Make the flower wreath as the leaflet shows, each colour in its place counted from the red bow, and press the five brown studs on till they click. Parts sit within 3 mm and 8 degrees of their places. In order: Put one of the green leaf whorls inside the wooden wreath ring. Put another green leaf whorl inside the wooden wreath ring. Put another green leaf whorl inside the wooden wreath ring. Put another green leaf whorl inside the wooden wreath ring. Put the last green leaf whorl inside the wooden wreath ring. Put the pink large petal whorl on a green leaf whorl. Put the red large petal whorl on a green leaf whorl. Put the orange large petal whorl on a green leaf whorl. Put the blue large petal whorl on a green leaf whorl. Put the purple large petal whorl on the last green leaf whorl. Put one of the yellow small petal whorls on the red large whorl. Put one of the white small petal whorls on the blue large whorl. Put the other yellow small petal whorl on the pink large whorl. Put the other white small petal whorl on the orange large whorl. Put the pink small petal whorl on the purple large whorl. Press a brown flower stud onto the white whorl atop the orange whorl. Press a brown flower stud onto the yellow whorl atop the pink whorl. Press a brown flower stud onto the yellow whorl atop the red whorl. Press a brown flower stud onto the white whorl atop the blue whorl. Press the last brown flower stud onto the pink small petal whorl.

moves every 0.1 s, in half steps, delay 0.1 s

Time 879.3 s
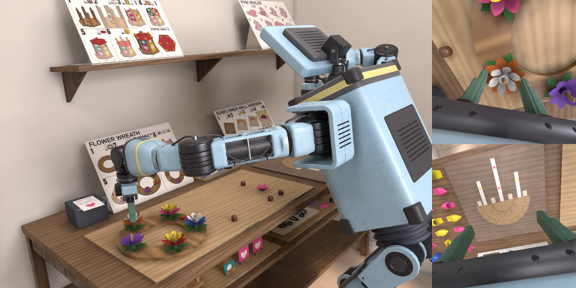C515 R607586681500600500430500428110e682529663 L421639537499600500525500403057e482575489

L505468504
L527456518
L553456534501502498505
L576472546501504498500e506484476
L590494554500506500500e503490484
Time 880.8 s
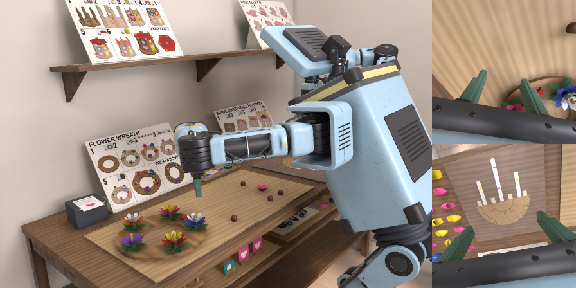C515 R607586681500600500430500428110e682529663 L480635572500600500513500401059e481574496

L595514558500506500500
L595514558500506500500
L595514558501506498500
L595512558501506498500e508510584
L595514558500506500500e513506591
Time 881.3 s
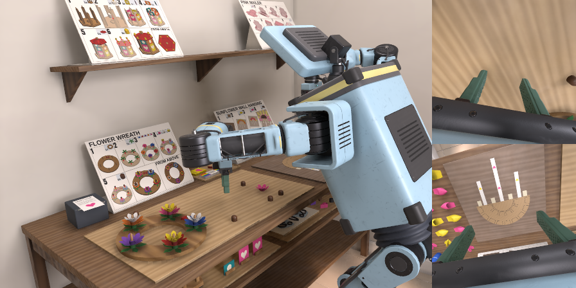C515 R607586681500600500430500428110e682529663 L506639588500600500508500400059e481577517

L595514558500506500500
L594514555500506500500
L588514553500506500500
L576510546501506498500
L562508538501506498500
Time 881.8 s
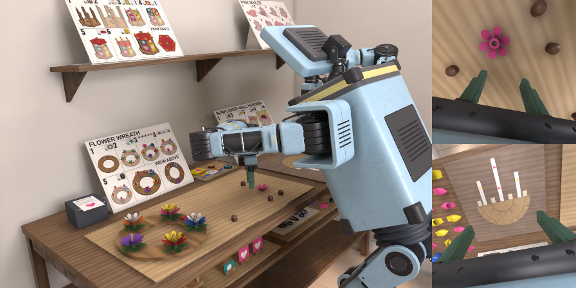C515 R607586681500600500430500428110e682529663 L529642601499600499502499400059e486580537

L544506525
L526504516502502501500
L510502507
L502500501500502500500
L500500500
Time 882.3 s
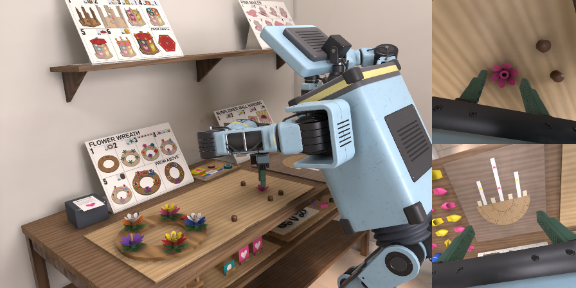C515 R607586681500600500430500428110e682529663 L539644607500600500499500400059e491582547

hold
hold
L500504500
L500510500
L500518500
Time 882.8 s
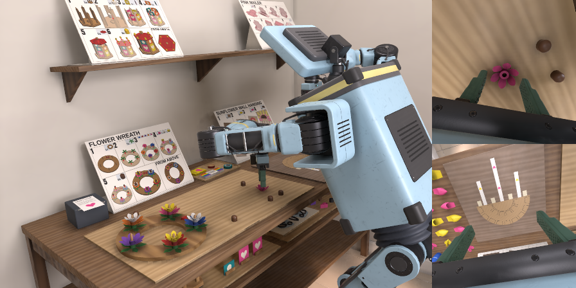C515 R607586681500600500430500428110e682529663 L539645607500600500499500400059e491583547

L500520500
L500518500
L500512500
hold
hold
